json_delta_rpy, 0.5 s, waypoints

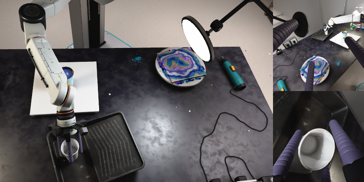R 640 -874 835, 52 -43 -74, 57 -47 67, 69. L 571 32 1226, 14 -99 -7, -99 -15 3, 116. Camera 976 -1074 1819, -27 51 -81, 79 61 12

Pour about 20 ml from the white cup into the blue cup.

{"right": {"position": {"x": -9.7, "y": 9.6, "z": 45.7}, "rotation": {"roll": 0.1, "pitch": 0.1, "yaw": 1.0}, "grip": 0.58}, "left": {"position": {"x": 0.1, "y": 0.0, "z": -0.1}, "rotation": {"roll": -0.1, "pitch": -0.1, "yaw": 0.0}}}
